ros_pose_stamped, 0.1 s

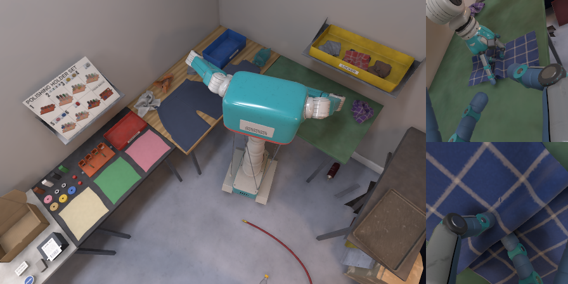R 364 -143 813, 0 0 -100, 96 -28 0, 13, tips 0 -12 123, 96 0 108, 0 14 123, -96 0 108. L 293 102 982, 5 -95 -32, -99 -10 13, 32, tips 0 23 123, 95 0 109, 0 -23 124, -95 0 110. Base. Camera -792 -85 2350, 40 22 -89, 35 -93 -8
right_pose: {position: {x: 0.3640, y: -0.1428, z: 0.8132}, orientation: {x: -0.800, y: -0.600, z: -0.003, w: 0.000}}
right_gripper: {position: 0.0129}
right_thumb: {thumb_x: 0.0000, thumb_y: -0.0123, thumb_z: 0.1233}
right_index: {index_x: 0.0963, index_y: 0.0000, index_z: 0.1084}
right_middle: {middle_x: 0.0000, middle_y: 0.0140, middle_z: 0.1234}
right_ring: {ring_x: -0.0962, ring_y: 0.0000, ring_z: 0.1082}
left_pose: {position: {x: 0.2932, y: 0.1015, z: 0.9824}, orientation: {x: 0.627, y: -0.517, z: 0.396, w: 0.427}}
left_gripper: {position: 0.0318}
left_thumb: {thumb_x: 0.0000, thumb_y: 0.0227, thumb_z: 0.1231}
left_index: {index_x: 0.0953, index_y: 0.0000, index_z: 0.1094}
left_middle: {middle_x: 0.0000, middle_y: -0.0225, middle_z: 0.1236}
left_ring: {ring_x: -0.0949, ring_y: 0.0000, ring_z: 0.1098}
base: {forward: 0.0000, left: 0.0000, turn_left: 0.000}

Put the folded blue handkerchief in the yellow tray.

right_pose: {position: {x: 0.3637, y: -0.1438, z: 0.8094}, orientation: {x: -0.800, y: -0.600, z: -0.002, w: 0.000}}
right_gripper: {position: 0.0000}
right_thumb: {thumb_x: 0.0000, thumb_y: -0.0067, thumb_z: 0.1233}
right_index: {index_x: 0.0960, index_y: 0.0000, index_z: 0.1082}
right_middle: {middle_x: 0.0000, middle_y: 0.0085, middle_z: 0.1234}
right_ring: {ring_x: -0.0963, ring_y: 0.0000, ring_z: 0.1081}
left_pose: {position: {x: 0.2938, y: 0.1014, z: 0.9822}, orientation: {x: 0.627, y: -0.517, z: 0.396, w: 0.427}}
left_gripper: {position: 0.0319}
left_thumb: {thumb_x: 0.0000, thumb_y: 0.0228, thumb_z: 0.1231}
left_index: {index_x: 0.0966, index_y: 0.0000, index_z: 0.1086}
left_middle: {middle_x: 0.0000, middle_y: -0.0226, middle_z: 0.1236}
left_ring: {ring_x: -0.0961, ring_y: 0.0000, ring_z: 0.1088}
